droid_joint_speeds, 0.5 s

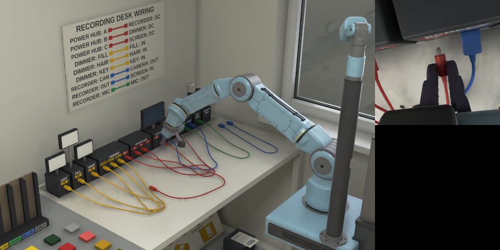R joints 1 58 10 67 -29 34 10, 797 38 48, 45 -1 -89, -2 -100 0, 12. Torso joints 522. Base. Camera -686 1741 1155, 57 -71 -41, -78 -62 1

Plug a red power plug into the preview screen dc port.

[0.01, 0.10, 0.04, -0.21, -0.01, 0.11, -0.11, 1.00, 0.000, 0.000, 0.000, 0.000]
